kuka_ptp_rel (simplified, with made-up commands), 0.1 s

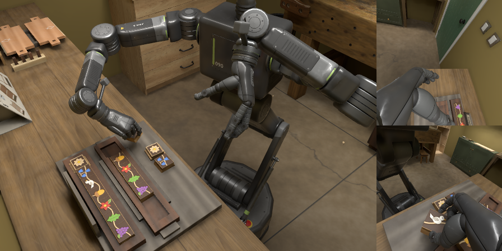R joints 85 44 -96 81 129 -85 -68, 405 -195 102, -33 -10 -94, -29 96 0, 28, tips 15 17 124, 15 76 125, 6 44 63, -10 41 57, -22 41 52. L joints 114 49 -70 119 -103 111 -14, 453 204 436, 68 -42 -60, -18 -89 42, 96, tips 15 12 123, 21 -106 124, 4 -106 125, -13 -107 122, -28 -104 102. Torso joints 324. Base. Camera 918 525 942, -55 -47 -69, -64 77 -2

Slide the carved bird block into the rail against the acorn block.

R: PTP_REL {A1 0.05, A2 3.00, A3 0.04, A4 2.33, A5 -0.08, A6 5.22, A7 5.40}
R: GRIP(13.4)
L: PTP_REL {A1 0.18, A2 -0.06, A3 0.07, A4 -0.15, A5 0.11, A6 0.11, A7 -0.09}
SET_torso({t1 -1.3})
